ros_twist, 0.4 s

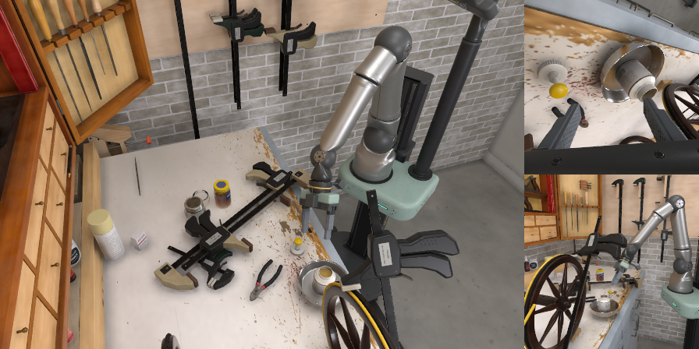R 498 58 126, 53 36 -77, -1 91 41, 75. Base. Camera 1116 402 1012, -54 -49 -69, -67 74 0

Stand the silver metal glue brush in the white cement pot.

twist: {linear: {x: -0.060, y: -0.076, z: -0.008}, angular: {x: 0.34, y: 0.47, z: -0.92}}
gripper: {position: 0.072}
cmd_vel: {linear: {x: 0.000, y: 0.000}, angular: {z: 0.000}}
